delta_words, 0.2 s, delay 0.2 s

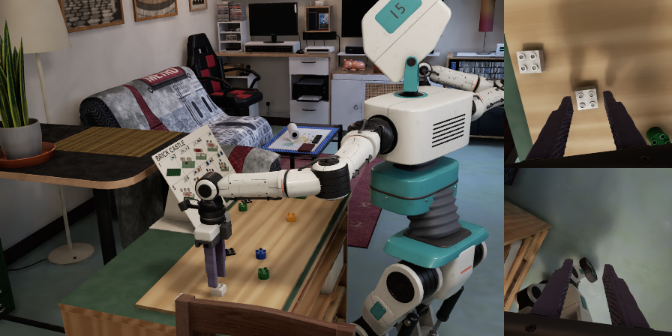R 620 609 2039, 0 100 0, 100 0 1, 44. L -125 745 1264, 0 100 0, 33 0 94, 44. Base. Camera 803, -1 33 94, 100 4 0

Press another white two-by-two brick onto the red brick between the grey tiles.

R right 0 L right 2 down 23 near 3 cw 1 B500500500
